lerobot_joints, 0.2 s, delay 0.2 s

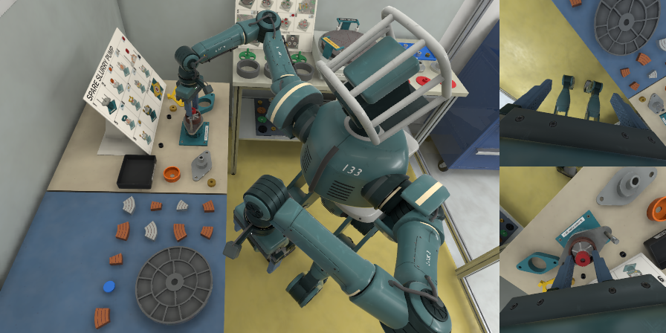R joints 51 122 -56 116 -72 82 59, 236 -528 130, 0 0 -100, 88 48 0, 34. L joints 111 23 -83 95 -69 103 -104, 413 56 247, 0 0 -100, 0 -100 0, 110. Torso joints 299. Base. Camera 627 235 889, -42 -45 -79, -79 61 8
{"right_j1.pos": 51.2, "right_j2.pos": 121.9, "right_j3.pos": -56.0, "right_j4.pos": 115.6, "right_j5.pos": -72.4, "right_j6.pos": 81.8, "right_j7.pos": 59.5, "right_grip.pos": 31, "left_j1.pos": 111.3, "left_j2.pos": 23.2, "left_j3.pos": -83.3, "left_j4.pos": 95.1, "left_j5.pos": -68.7, "left_j6.pos": 102.7, "left_j7.pos": -104.4, "left_grip.pos": 100, "t1.pos": 298.8, "forward.pos": 0.0, "left.pos": 0.0, "turn_left.pos": 0.0}

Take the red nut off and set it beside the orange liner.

{"right_j1.pos": 48.2, "right_j2.pos": 123.2, "right_j3.pos": -54.6, "right_j4.pos": 115.5, "right_j5.pos": -70.8, "right_j6.pos": 79.9, "right_j7.pos": 89.4, "right_grip.pos": 0, "left_j1.pos": 111.4, "left_j2.pos": 23.1, "left_j3.pos": -83.2, "left_j4.pos": 95.0, "left_j5.pos": -68.6, "left_j6.pos": 102.8, "left_j7.pos": -104.5, "left_grip.pos": 100, "t1.pos": 297.5, "forward.pos": 0.0, "left.pos": 0.0, "turn_left.pos": 0.0}
